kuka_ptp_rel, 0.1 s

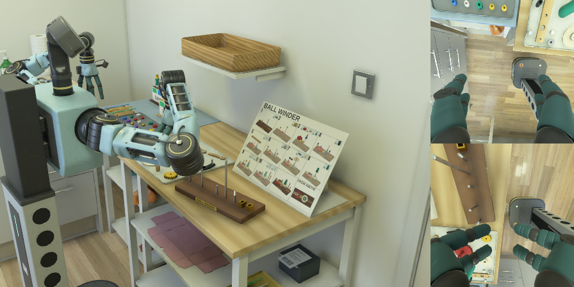R joints 77 72 -48 136 -71 113 66, 312 -247 1013, 1 0 -100, -100 -1 -1, 31, tips 19 -23 109, 19 24 110, -19 24 110, -19 -24 110. L joints 78 96 -46 127 -68 114 -54, 302 370 1046, 0 0 -100, 0 -100 0, 112, tips 19 66 131, 19 -66 131, -19 -66 131, -19 66 131. Torso joints 624. Base. Camera -458 -1403 1620, 58 71 -40, 78 -63 0

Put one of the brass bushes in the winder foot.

R: PTP_REL {A1 -0.39, A2 0.14, A3 0.33, A4 -0.06, A5 -0.18, A6 0.06, A7 -8.88}
R: GRIP(28.8)
R: SET_thumb({thumb_x 0.0, thumb_y -1.0, thumb_z 0.8})
R: SET_index({index_x 0.0, index_y -1.0, index_z 0.2})
R: SET_middle({middle_x 0.0, middle_y -1.0, middle_z 0.2})
R: SET_ring({ring_x 0.0, ring_y 1.0, ring_z 0.1})
